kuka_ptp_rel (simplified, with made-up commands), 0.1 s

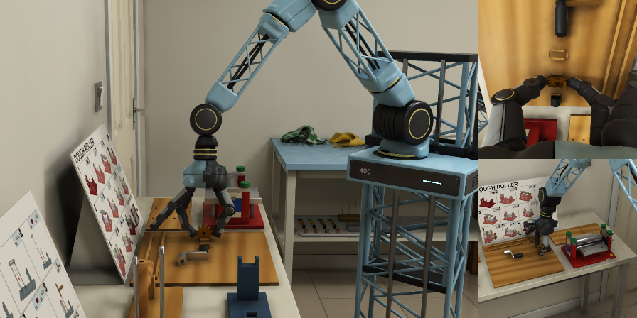R joints 20 37 -7 106 26 36 2, 687 -247 901, 16 13 -98, 65 -76 0, 39, tips 0 -33 176, 30 125 157, 0 30 178, -30 124 157. Torso joints 498. Base. Camera 1805 712 1404, -78 -59 -21, -61 79 2

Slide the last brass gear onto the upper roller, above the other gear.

GRIP(23.4)
SET_thumb({thumb_x 0.0, thumb_y 2.6, thumb_z -0.9})
SET_index({index_x 0.0, index_y -2.5, index_z 2.0})
SET_middle({middle_x 0.0, middle_y -6.0, middle_z -1.9})
SET_ring({ring_x 0.0, ring_y -2.3, ring_z 1.5})
